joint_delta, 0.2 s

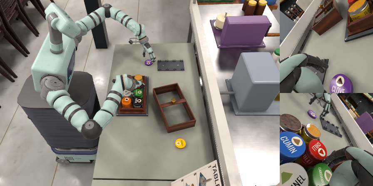R joints 79 64 -55 119 88 -73 50, 525 -98 866, 2 1 -100, 71 71 2, 46, tips 13 9 104, 20 67 105, 5 68 105. L joints 85 77 -70 102 106 -52 13, 586 219 844, 0 0 -100, -71 71 0, 72, tips 13 3 104, 20 -82 105, 6 -82 105. Torso joints 135. Base. Camera 617 -945 1873, -6 64 -77, 100 3 -5

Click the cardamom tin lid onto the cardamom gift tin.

R511504502503514492505486t503537489i498481496m499481495 L501503500504499500502500t500501500i500499500m500500500 B500500500
